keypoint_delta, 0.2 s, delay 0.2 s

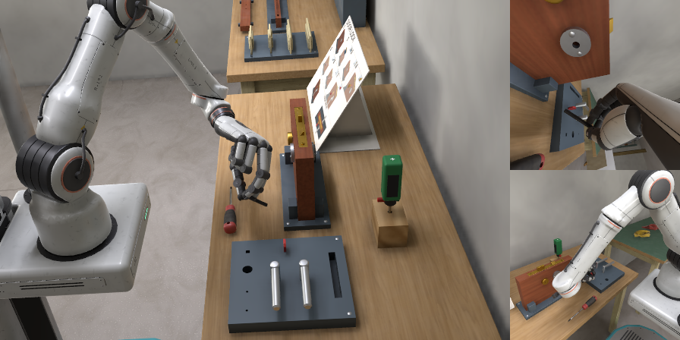R -87 877 1158, -13 68 -72, 83 -32 -46, 2, tips 22 54 176, 33 78 177, 8 76 178, -14 60 80, -31 59 72. Base. Camera 1021, -4 57 82, 100 8 0

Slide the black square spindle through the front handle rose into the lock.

R497468530520551574503554567t502525490i498488495m499486493r500500500l501500500 B500500500
